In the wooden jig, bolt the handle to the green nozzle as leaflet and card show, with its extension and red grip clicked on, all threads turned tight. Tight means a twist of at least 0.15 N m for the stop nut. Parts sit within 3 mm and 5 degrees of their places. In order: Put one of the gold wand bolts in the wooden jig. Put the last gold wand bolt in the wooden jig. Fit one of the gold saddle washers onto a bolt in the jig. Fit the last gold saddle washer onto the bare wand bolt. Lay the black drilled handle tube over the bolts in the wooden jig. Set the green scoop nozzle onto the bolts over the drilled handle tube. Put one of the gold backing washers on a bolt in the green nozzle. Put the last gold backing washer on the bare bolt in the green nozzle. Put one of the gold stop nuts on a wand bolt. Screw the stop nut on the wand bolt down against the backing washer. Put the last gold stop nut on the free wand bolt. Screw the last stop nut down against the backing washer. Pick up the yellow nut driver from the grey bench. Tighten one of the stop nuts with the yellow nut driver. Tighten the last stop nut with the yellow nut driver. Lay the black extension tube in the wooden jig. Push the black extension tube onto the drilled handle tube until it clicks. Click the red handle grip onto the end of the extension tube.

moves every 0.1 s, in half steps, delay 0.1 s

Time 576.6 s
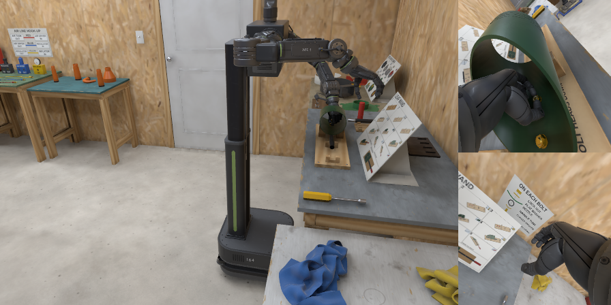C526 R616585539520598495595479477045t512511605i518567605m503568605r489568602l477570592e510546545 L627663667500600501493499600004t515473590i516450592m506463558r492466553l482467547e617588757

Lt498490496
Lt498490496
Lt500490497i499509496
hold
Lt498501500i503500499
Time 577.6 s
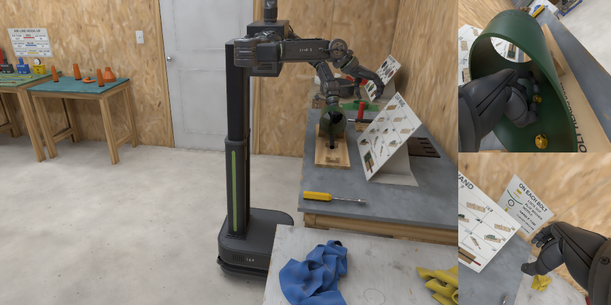C526 R616585539520598495595479477045t512511605i518567605m503568605r489568602l477570592e510546545 L627663667500600501493499600005t507473590i524449591m506463558r492466553l482467547e617588757

Lt508501500i494499500
Lt504497499i497504499
Lt501493498i500508498
Lt500490497i501511497
Lt498492498
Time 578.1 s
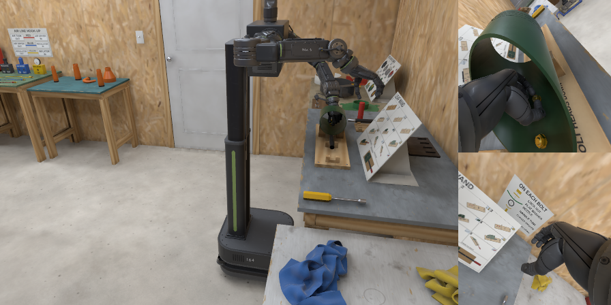C526 R616585539520598495595479477045t512511605i518567605m503568605r489568602l477570592e510546545 L627663667500600501493499600005t517473589i515450590m506463558r492466553l482467547e617588757

hold
Li502509496
Lt498491496
Li503509496
Lt497490496
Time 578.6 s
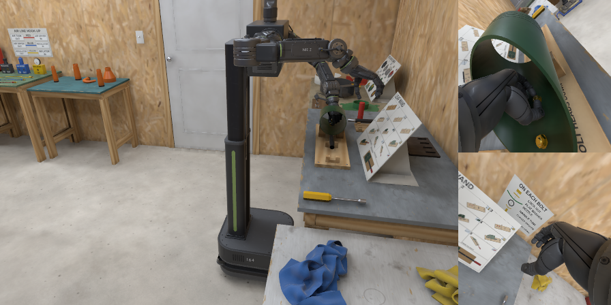C526 R616585539520598495595479477045t512511605i518567605m503568605r489568602l477570592e510546545 L627663667500600501493499600004t515473591i516450592m506463558r492466553l482467547e617588757

hold
Lt499489496i500509495
hold
Lt498499500i502501500
Lt496502500i502498500
